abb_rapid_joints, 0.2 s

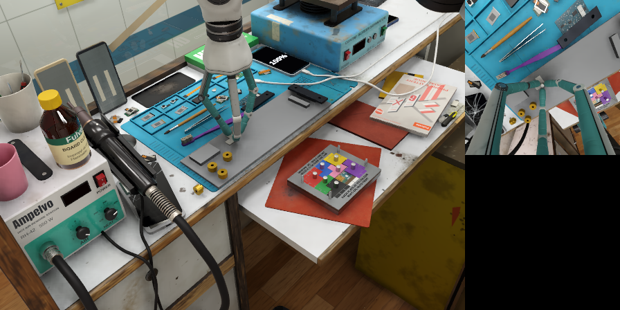R joints 134 8 -105 53 -67 92 18, 748 46 810, 0 0 -100, -91 -42 0, 11, tips 0 -13 199, 9 5 200, -10 6 200. Torso joints 78. Base. Camera 235 498 1339, 57 -49 -65, -70 -71 -8
MoveAbsJ [134.3,7.8,-105.5,53.4,-67.1,91.7,18.3], vmax, fine, tool0;
g_MoveTo 10.6;
Set_thumb [0.0,-12.5,199.3];
Set_index [9.4,5.1,199.9];
Set_middle [-10.2,6.0,199.5];
Set_torso [78.1];
Set_base [0.0,0.0,0.0];

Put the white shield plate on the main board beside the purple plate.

MoveAbsJ [134.0,7.9,-105.6,53.9,-67.4,91.2,18.6], vmax, fine, tool0;
g_MoveTo 1.8;
Set_thumb [0.0,-8.6,199.3];
Set_index [4.4,2.1,199.9];
Set_middle [-6.3,3.4,199.5];
Set_base [0.1,0.2,0.0];
